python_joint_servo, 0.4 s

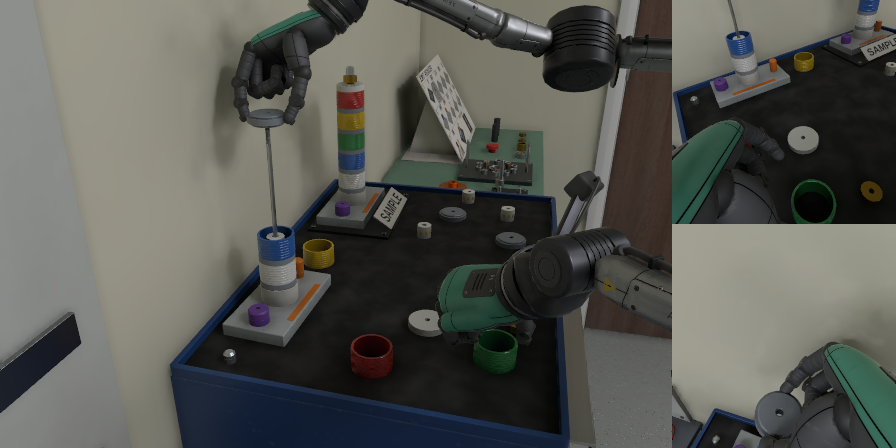R joints 91 1 -51 43 -125 68 -132, 689 56 285, 3 49 -87, 100 -6 0, 29, tips 15 16 124, 15 74 125, 7 45 63, -10 43 56, -22 42 51. L joints 52 76 -64 128 72 -39 48, 405 129 66, -13 -49 -86, -97 25 0, 49, tips 15 -3 125, 15 -90 125, 6 -43 74, -10 -40 66, -22 -39 59. Torso joints 351. Base. Camera 399 733 461, 26 -87 -41, -96 -28 -3
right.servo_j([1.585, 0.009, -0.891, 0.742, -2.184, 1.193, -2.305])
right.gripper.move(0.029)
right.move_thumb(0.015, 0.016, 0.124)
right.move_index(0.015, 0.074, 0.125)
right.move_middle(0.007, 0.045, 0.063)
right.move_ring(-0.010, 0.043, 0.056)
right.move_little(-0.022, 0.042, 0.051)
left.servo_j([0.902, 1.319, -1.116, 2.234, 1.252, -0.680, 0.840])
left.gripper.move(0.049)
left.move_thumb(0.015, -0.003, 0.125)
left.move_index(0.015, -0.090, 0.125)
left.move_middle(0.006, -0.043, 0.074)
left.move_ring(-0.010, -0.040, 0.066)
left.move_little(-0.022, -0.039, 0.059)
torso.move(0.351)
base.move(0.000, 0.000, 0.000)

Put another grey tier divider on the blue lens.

right.servo_j([1.566, 0.016, -0.899, 0.760, -2.189, 1.182, -2.295])
right.gripper.move(0.014)
right.move_thumb(0.016, 0.033, 0.121)
right.move_index(0.017, 0.059, 0.122)
right.move_little(-0.021, 0.041, 0.051)
left.move_thumb(0.015, -0.002, 0.125)
left.move_little(-0.021, -0.039, 0.059)
